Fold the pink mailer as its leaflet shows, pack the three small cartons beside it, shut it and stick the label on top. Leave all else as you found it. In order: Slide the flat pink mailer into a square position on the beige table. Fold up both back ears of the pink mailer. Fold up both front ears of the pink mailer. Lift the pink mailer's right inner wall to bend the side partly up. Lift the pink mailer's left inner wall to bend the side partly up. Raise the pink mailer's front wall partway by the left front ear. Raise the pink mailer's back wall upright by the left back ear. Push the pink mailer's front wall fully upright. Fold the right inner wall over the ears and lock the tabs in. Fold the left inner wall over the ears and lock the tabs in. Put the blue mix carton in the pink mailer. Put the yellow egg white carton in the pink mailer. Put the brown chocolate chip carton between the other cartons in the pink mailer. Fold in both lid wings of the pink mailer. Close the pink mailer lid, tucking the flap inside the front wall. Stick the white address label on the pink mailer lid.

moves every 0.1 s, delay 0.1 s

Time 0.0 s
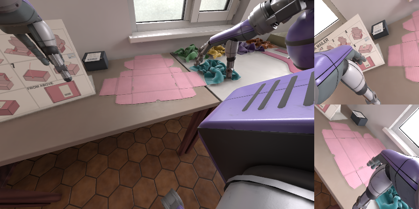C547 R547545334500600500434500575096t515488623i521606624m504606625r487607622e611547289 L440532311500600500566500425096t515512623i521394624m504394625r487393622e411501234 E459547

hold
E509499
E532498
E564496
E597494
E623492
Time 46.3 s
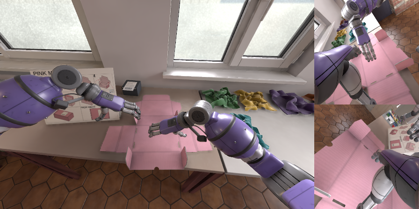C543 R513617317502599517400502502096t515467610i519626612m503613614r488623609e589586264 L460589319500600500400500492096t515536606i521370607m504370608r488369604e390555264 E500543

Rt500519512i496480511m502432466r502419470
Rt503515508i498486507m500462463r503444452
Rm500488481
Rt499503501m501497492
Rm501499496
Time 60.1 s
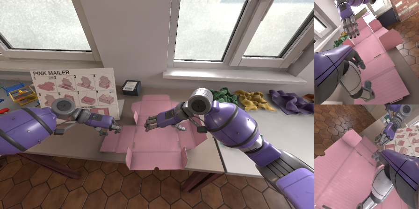C543 R509606317502599517400502501096t515464606i521630607m504631608r487631605e587583270 L445616318518598501402518491020t516478606i517430607m506456573r490460565e386562252 E500543

R493524499 L485504500500500498500
R494524500 L486504500e497496497
R494524500 L486505500500500499500i500499501
R495519500 L489503500
R497509500 L494502500
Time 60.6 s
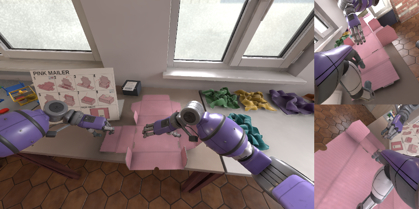C543 R506619317502599517400502501096t515464606i521630607m504631608r487631605e584588266 L437618318520598502403520491022t516479606i517427607m506456574r490460566e385560250 E500543

hold
hold
hold
R500510500 L500513500
R500521499 L500525500
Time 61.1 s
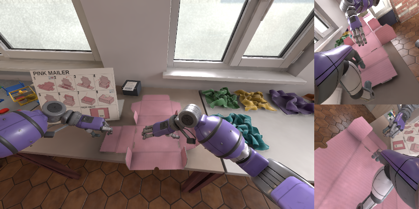C543 R505623317502599517400502501096t515464606i521630607m504631608r487631605e583589265 L435620318520598502403520491022t516479606i517427608m506456574r490460566e385561250 E500543

R499524499 L500526500
R500519501 L500517500
R501514500m500499501 L504509500
Ri500498502 L508503500
Ri501498502m501497502 L510503501t501500501
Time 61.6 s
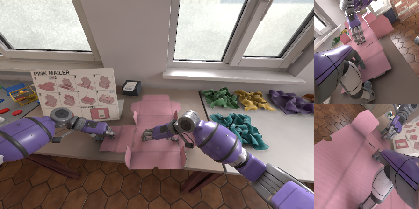C543 R504629317499598518400499501096t514463605i520631605m503632606r487631605e583591263 L436628319520598502402520491022t516479606i517427608m506456574r490460566e387565251 E500543

Rt501501502m501497503 L510502501500500499500
Ri501497502 L509498500500500498500t501499501
Ri501497503m502496504 L508494500500501497500
Ri502497503 L507489501500501496500t501496500
Rt502502502 L507485501500500496500
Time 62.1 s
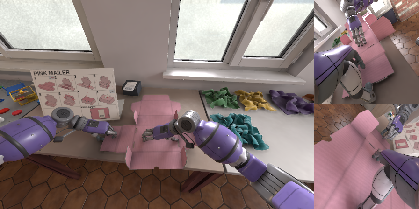C543 R504629317499598518400499501096t514463605i520631606m503632607r487631605e583591263 L438626318521598502403522491026t517483608i517427608m506456574r490460566e387565251 E500543

Ri502496503m502495504 L509483501500500496500t500494498
L511482501500500495500t500493498
Rt502502503 L514483501500500494500t501492498
Ri501496503m501495504 L517485501500500495500t501492498
Rm501494504 L520486501500500496500t501491498e500497503
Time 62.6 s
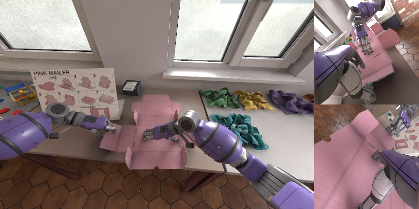C543 R504629318499598518400499501096t515463605i521631606m504632607r487631605e583591263 L442617319528596503405529491025t516482607i517427608m506456574r490460566e386563250 E500543

Ri501496503 L520489500500500496500
Rt502503503m501494505 L507499500499500498500t501492499
L491508501499500501500
Ri501495504m501493505 L483512501500500503500t500498500
L481516501500500504500t499500500
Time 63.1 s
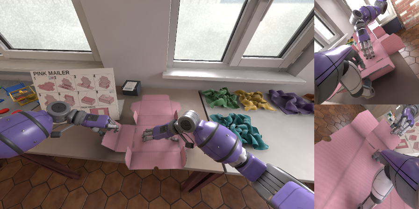C543 R504629317499598518400499501096t515463606i521630607m504632608r487631605e583591263 L444615319530595503405530491017t518473605i517427608m506456574r490460566e386563250 E500543

L483520501499500505500t499502501
Rm502493504 L485523501499500506500t500503501
Ri501495503m502492504 L490521501500500505500t500504501
Rt502504503 L495516501500500504500t500504501
L498509501
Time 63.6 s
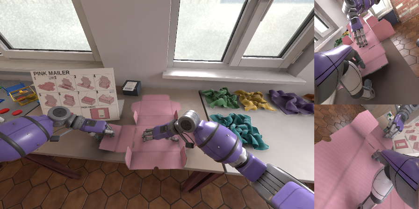C543 R504629317499598518400499501096t515463606i521630607m504631608r487631605e583591263 L436626318522598502403522491020t517477606i517427608m506456574r490460566e387564250 E500543

Rt502504504 L499503501
Rm502492505
L500501501
Rm502491505
hold
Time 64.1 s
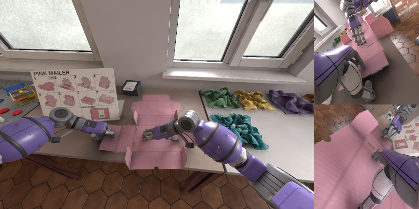C543 R504629317499598518400499501096t515463605i521630607m504631608r487631605e583591263 L436627318520598502403521491022t517479607i517427608m506456574r490460566e387565251 E500543

hold
L500501502
Li500501499
Ri501495503
Rm502490505
hold
L505501501i500500501
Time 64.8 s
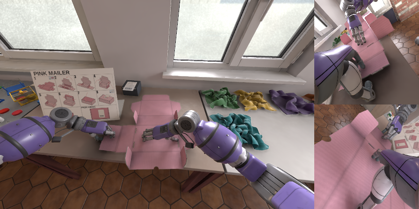C543 R504629317499598518400499501096t515463605i521630607m504631608r487631605e583591263 L436627319520598502403521491022t517479607i517428607m506456574r490460566e387565251 E500543

Ri501495504 L514501502
L519494502
L519482502e498493504
L519472502500500501500e496488505
Rt501505504m502490506 L522467501499501503500
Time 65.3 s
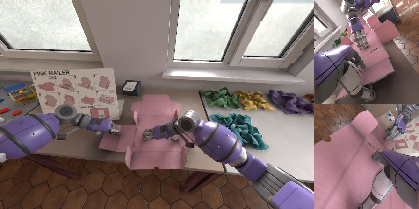C543 R504629317499598518400499501096t515463605i521630607m504631608r487631605e583591263 L444622319520598502402520491022t517479607i517428608m506456574r490460566e388565252 E500543

L526467501499501505500
Rt501505503m502489505 L529469501499500507500t500499499
L531473501499500508500
L533478502499500509500
L536484502499500508500
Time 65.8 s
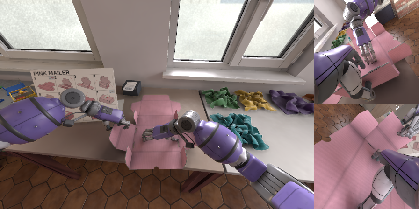C543 R504629317498598518400498501096t515463605i521630607m504630608r487631605e583591263 L460604319506600501401506491022t517479606i517428608m506456574r490460566e390560261 E500543

Rm501490505 L538489501500500506500
L540494501500500504500
L540501501e521505522
L520499501
Rt502505504 L486489501r500503497
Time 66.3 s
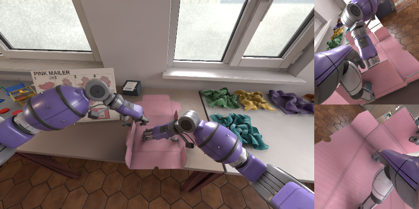C543 R504629317498598518400498501096t515463605i521630607m504630608r487631605e583591263 L478599320498600501400498492023t517480606i517428608m506456574r490458568e399560273 E500543

L460478500499499498500t500497499r500502498
L452471500
L464478500
Ri501496503 L482490502t500500501
Lt500501501
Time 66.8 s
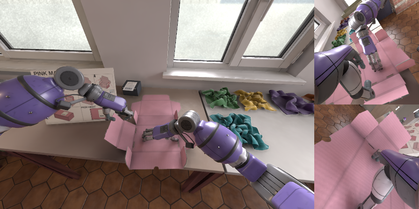C543 R504629317498598518400498501096t515463605i521630607m504630608r487631605e583591263 L460589319500600500400500491020t517478606i517428608m506456574r490460566e390554265 E500543

Rm502490506
L500500501
hold
hold
Ri501496502
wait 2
Lt500501501i500498502
Rt501506504 Lt501505508i499492510m500499511r500501505
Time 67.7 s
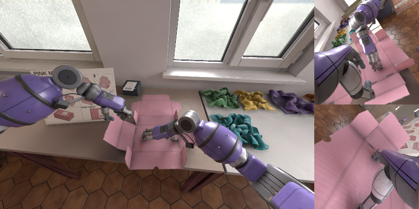C543 R504629317498598518400498501096t515463605i521629607m504630608r487631605e583591263 L460589319500600500400500491021t517479607i517428608m506456574r490460566e390554265 E500543

Lt501516516i501480516m499488532r499498526
Rm501490505 Lt501526515i503474513m498459547r498472551
Lt498527508i504480506m498446538r498444549
Ri501497502 Lt499517501i502491501m499456517r499443528
Lt498507499i502495499m500477501r500464505
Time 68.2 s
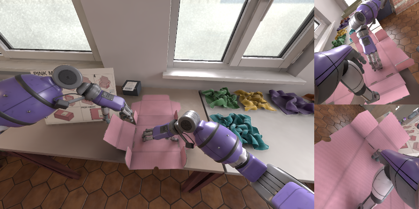C543 R504629317498598518400498501096t515463605i521629607m504630608r487631605e583591263 L460589319500600500400500491079t517504624i519399625m504421623r488436617e390554265 E500543

Ri501497503 L499500501t499503499m500488499r500483498
Rm501490506 Lr499490498
Rt502505504
L501501497t500489502i500506501m500509500r500506500
L502502490t500483502i500511501m500512500r500512500
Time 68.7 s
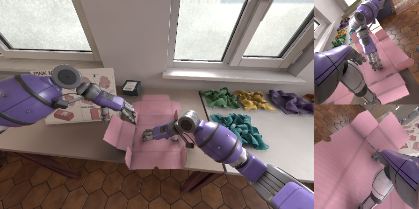C543 R504629317498598518400498501096t515463605i521630607m504631608r487631605e583591263 L460589319500600500400500491096t515512623i521395625m504394625r487394622e390554265 E500543

L503503485500501500500t500484501i500510500m500512500r500511500
Ri501497502 L503503483t499489500i501506499m500511500r500511500
L503503483500501500500t499490500i501507499m500512500r500511500
L503503484t500494500i500511500m500512500r500511500
L503503484499501500500t500495500i500511500m500505500r500510500
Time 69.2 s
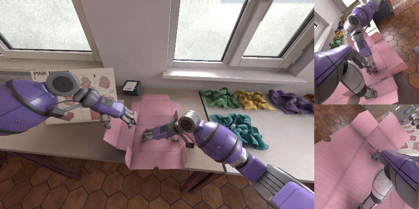C543 R504629317498598518400498501096t515463605i521630607m504631608r487631605e583591263 L462590311500600501400500492065t515492625i521410626m504413625r487412622e387553261 E500543

L504502484t500497500i500504500m500505500r500505500
L504502484500501500500t500497500i500505500r500503500
L503503484500501499500t500497500i500503500e494494491
L503506484
L505509485t501489498i500506499m500504499
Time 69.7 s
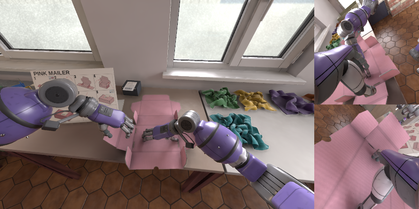C543 R504629317498598518400498501096t515463605i521630607m504631608r487631605e583591263 L464591302500600500400500494049t515486625i521421626m504422625r487421622e384552256 E500543

L506513486t500499500i500501500m500501500
L506514487i500499500
L506514486m500498500
L506513487m500499500
L506514486
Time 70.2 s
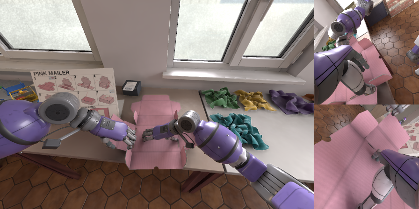C543 R504629317498598518400498501096t515463605i521630607m504631608r487631605e583591263 L467597294500600500400500494045t515483625i521423625m504423625r487421622e383553252 E500543

Rt501504504 L506513486
L504511490
L502505496
hold
hold
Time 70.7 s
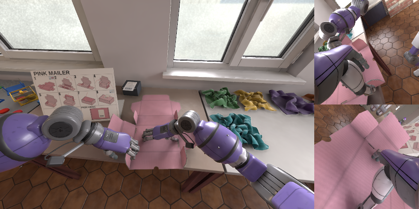C543 R504629317498598518400498501096t515463605i521630607m504631608r487631605e583591263 L469602288500600500400500494046t515484625i521422625m504422625r487421622e383554250 E500543

Ri500498501
L499506502t500494500i500505500m500505500r500505500
L500517502
L501525501i500505500m500505500r500505500
Ri501498502 L500526501t500495500i500505500m500505500r500506500
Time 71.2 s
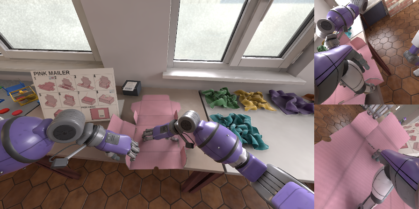C543 R504629317499598518400498501096t515463605i521630607m504631608r487631605e583591263 L470607288500600500400500494037t515479625i521427625m504427625r487425622e383556250 E500543

L500526501500501500500t500496500i500505500m500505500r500506500
L501527501t500495500i500505500m500505500r500506500
L500520501t500495500i500505500m500505500r500506500
L500510500t500495500i500505500m500505500r500506500
Lt500495500i500505500m500505500r500506500
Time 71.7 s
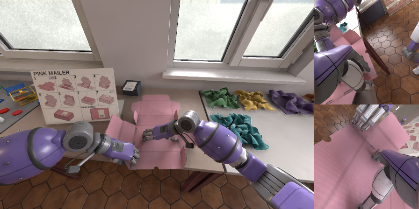C543 R504629317498598518400498501096t515463605i521630607m504631608r487631605e583591263 L470619288500600500400500495023t515472625i521434625m504434625r487435622e385561249 E500543

Lt500495500i500505500m500505500r500506500
Lt500495500i500505500m500505500r500506500
Lt500494500i500506500m500505500r500506500
Lt500494500i500506500m500505500r500506499
Rt502505503m502489505 Lt500494500i500506500m500505500r500506499
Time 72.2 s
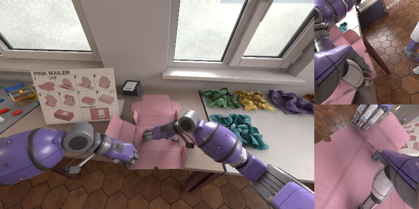C543 R504629317498598518400498501096t515463605i521630607m504631608r487631605e583591263 L470620288500600500400500495007t515464625i521442626m504442625r487444622e385561249 E500543

Lt500494500i500506500m500505500
Rt502505504i501498501 Lt500499500m500505500r500501500
Lt501489496i499505498m500501499r500502499
Lt502480492i499508495m500503497r501503499
L500499504496500501500t503474488i499511494m500505496r501504498
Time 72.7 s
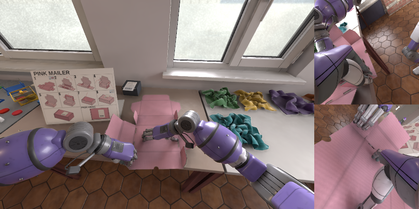C543 R504629317498598518400498501096t515463605i521630607m504630608r487631605e583591263 L470620288500600500400500495000t515461625i521447626m504446626r487447622e385561249 E500543

L500495507490500500500t502476490
Rm502489506 L500492510485499500500i499513495m501506497
L499491512482499500500
L499490515481500500500
L500490517481500500500e515503525
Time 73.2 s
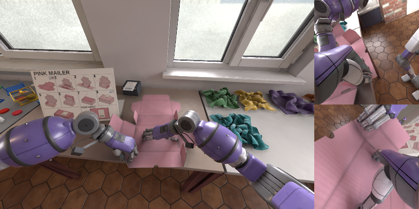C543 R504629318499598518400498501096t515463605i521630607m504631608r487631605e583591263 L470616290500597477400499495000t515460624i521447625m504446625r487446622e388563255 E500543

L500490519482499500500
Ri502498502 L500491520482499500500
Rm503489507 L500492521482500500500
L500494522482500500500
Rm504489507 L500497522483499500500
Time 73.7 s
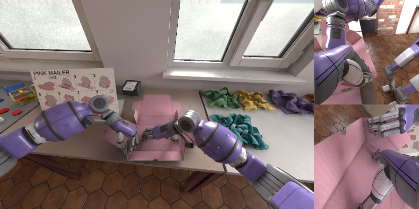C543 R504628318499598518400499502096t515463605i520630607m502631608r487631605e583591263 L470612297500583444400498496000t515460624i521447625m505446625r487446622e398566268 E500543

Ri502497502 L501500523484499500500
L500502522485500500500
Ri503497502m505489506 L500504521487500500500
Rm506488505 L500507520490499501500
Rt501504503 L500509519493499501500
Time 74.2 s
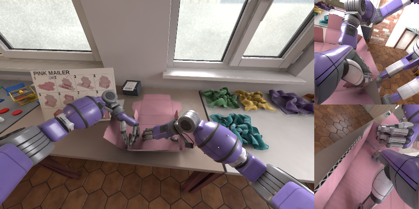C543 R504628318499598519400498502096t515463605i521630607m502631608r487631605e583591263 L469611307502563423400498496000t516460625i521448625m505446625r487446622e413569280 E500543

L500508515496500501500
Rm507489505 L500505507498500501500
L500504503
Ri502498502
Lt499477490r501505498
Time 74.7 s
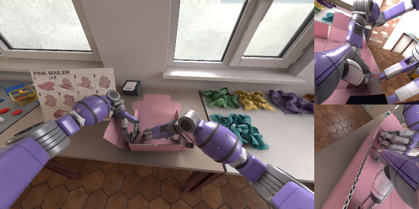C543 R504628318499598518400498502096t515463605i521629607m504629608r487631605e583591263 L470613311502558419400497496000t517460625i521448625m505446625r488447622e421569285 E500543

R503512497498499496500t501503503m505490506 Lt499483493i499509496m500504498r500504498
Rm505491506 L500503501502500500500t500494498i500503499m500501499r500501499
Lt500501500i500499500m500499500r500499500
Rt502503503 L500502501502500501500t500501500i500498500m500498500r500498500
L500502501502500501500t499501500i500498500m500498500r500497500
Rm505491505 L500501501502500500500t499501500i500498500m500497500r500497500
